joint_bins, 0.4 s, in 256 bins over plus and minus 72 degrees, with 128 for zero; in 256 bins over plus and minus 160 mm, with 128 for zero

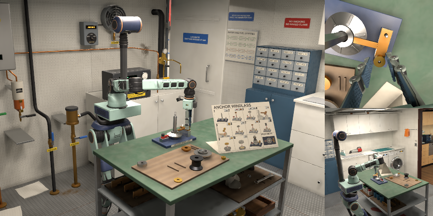R joints 19 77 88 93 102 -87 -135, 510 241 958, 2 0 -100, -47 88 -1, 35. Torso joints 394. Base. Camera 1873 -1194 1640, -72 64 -28, 66 75 3

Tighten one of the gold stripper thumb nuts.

128 128 128 128 128 128 127 0 128 128 128 128
